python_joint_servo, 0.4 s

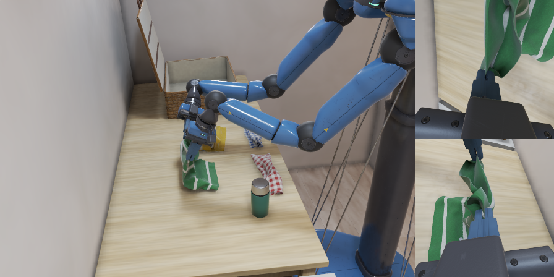R joints 12 32 64 59 -90 -112, 661 -148 171, 23 82 -52, 91 0 41, 3. L joints -24 30 83 -11 -89 -69, 657 6 177, 45 0 -89, -89 1 -45, 3. Torso joints 716. Base. Camera 656 1140 926, -5 -86 -52, -99 9 -6
right.servo_j([0.216, 0.553, 1.121, 1.024, -1.576, -1.953])
right.gripper.move(0.003)
left.servo_j([-0.415, 0.527, 1.450, -0.184, -1.548, -1.198])
left.gripper.move(0.003)
torso.move(0.716)
base.move(0.000, 0.000, 0.000)

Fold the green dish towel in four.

right.servo_j([0.199, 0.622, 0.911, 0.993, -1.455, -2.092])
right.gripper.move(0.000)
left.servo_j([-0.386, 0.619, 1.194, -0.151, -1.441, -1.199])
left.gripper.move(0.006)
